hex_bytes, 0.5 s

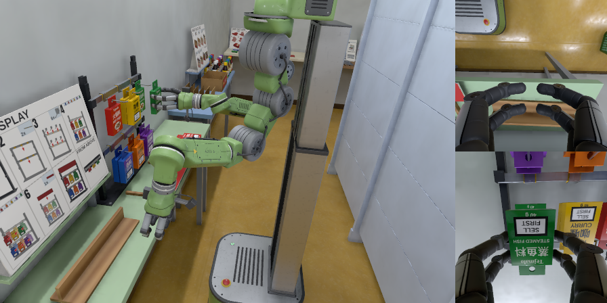R -262 377 1157, -99 1 14, -14 1 -99, 65, tips 19 -40 146, 18 41 146, -18 41 146, -18 -40 146. L -164 585 621, -17 99 2, -14 0 -99, 15, tips 18 15 130, 18 -15 131, -18 -15 131, -18 16 131. Base. Camera 698, 3 47 88, 100 -6 0

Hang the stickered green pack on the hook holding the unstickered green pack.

83E7F79277E98168159A5800800800800800800800800800800800800800800800800800800E33800800800800800800800800800800800800800800800
